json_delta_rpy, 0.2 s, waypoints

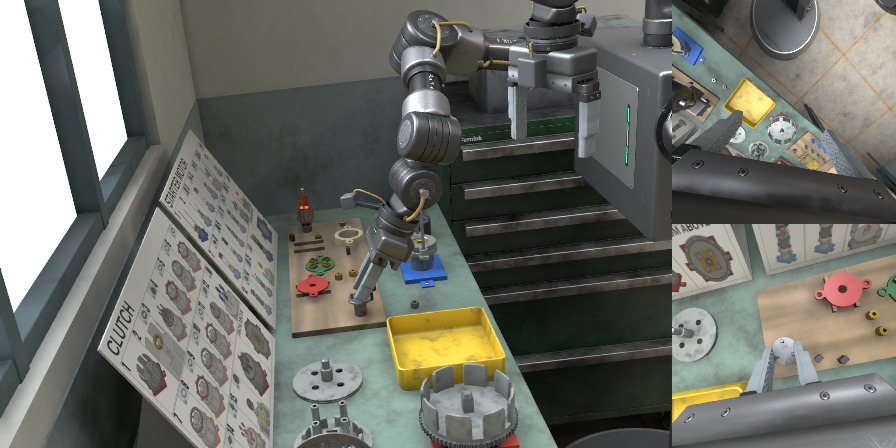R 580 59 860, 50 0 -87, 1 -100 0, 27. L 320 271 1160, 0 0 -100, -47 88 0, 110. Base. Camera 638 1266 1490, -2 -92 -39, -99 6 -10

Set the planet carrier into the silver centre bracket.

{"right": {"position": {"x": -0.5, "y": 0.1, "z": 4.4}, "grip": 0.00}, "left": {"position": {"x": 0.0, "y": -0.1, "z": 0.0}}, "base": {"forward": 0.1, "left": 0.0, "turn_left": 0.0}}
